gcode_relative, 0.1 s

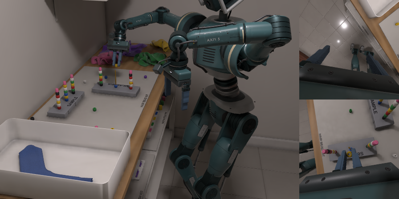R 413 -370 167, 30 41 -86, 81 -59 1, 17. L 428 311 278, 0 0 -100, 0 -100 0, 110. Base. Camera 942 1213 805, -37 -81 -46, -91 41 1

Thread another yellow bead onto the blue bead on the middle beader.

T1 G91 G1 X1.3 Y1.7 Z0.1 A0.0 B0.0 C0.0 S6.9
